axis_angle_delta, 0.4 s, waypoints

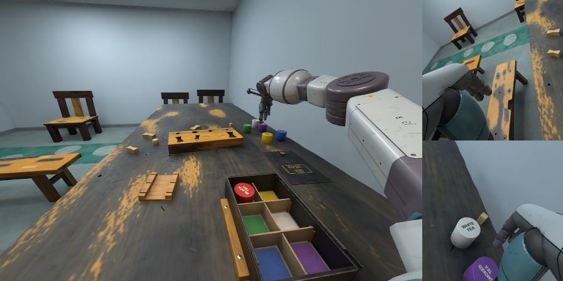R 818 -870 1068, 0 0 -100, 34 -94 0, 45, tips 21 13 153, 21 103 155, 9 54 93. L 649 251 1286, 0 0 -100, -100 0 0, 119, tips 21 14 152, 30 -130 154, 6 -130 154. Base. Head -34 24. Camera 239 -51 1324, 76 -51 -41, -56 -83 0

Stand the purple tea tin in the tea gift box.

right position: -0.2 0.5 -0.8; gripper: 4.5; thumb: 0.0 0.0 0.0; index: 0.0 0.0 0.0; middle: 0.0 0.0 0.0
left position: 0.0 0.0 0.0
base: 0.0 0.0 0.0
